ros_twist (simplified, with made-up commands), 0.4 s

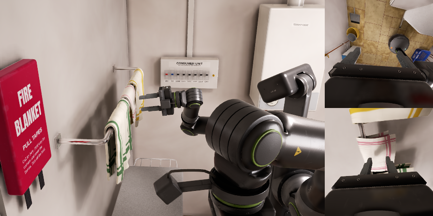R 531 -321 1329, 98 -10 -14, -14 1 -99, 40. L 395 563 1434, 0 0 -100, 0 -100 0, 110. Camera 498 871 1805, -4 -92 -38, -100 4 0

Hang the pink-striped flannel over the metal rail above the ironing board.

right_twist: {linear: {x: -0.084, y: 0.009, z: 0.049}, angular: {x: 0.03, y: 0.26, z: 0.00}}
right_gripper: {position: 0.080}
left_twist: {linear: {x: -0.001, y: 0.000, z: 0.000}, angular: {x: 0.00, y: 0.00, z: 0.00}}
left_gripper: {position: 0.110}
